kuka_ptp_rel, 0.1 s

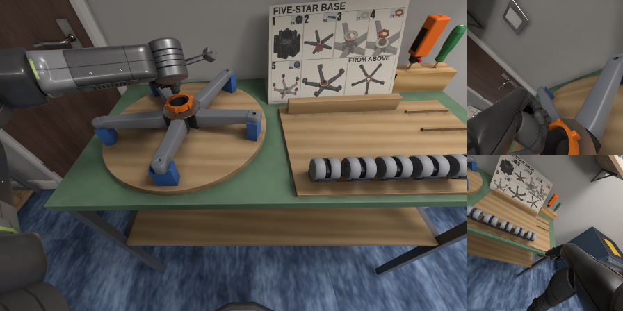R joints 127 88 -61 127 -79 105 -139, 328 -361 254, 0 0 -100, 100 0 0, 96, tips 15 -12 123, 21 106 124, 4 106 125, -13 107 122, -28 104 102. L joints 130 56 -122 100 48 -83 97, 603 428 113, 21 25 -94, -61 -72 -33, 0, tips 21 -44 81, 17 -48 125, 6 -43 75, -10 -40 67, -22 -38 60. Torso joints 172. Base. Head 22 39. Camera 161 32 429, 60 29 -75, 36 -93 -7

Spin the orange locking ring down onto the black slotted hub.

L: PTP_REL {A1 -1.07, A2 -1.06, A3 0.52, A4 -0.51, A5 -0.09, A6 -0.22, A7 0.77}
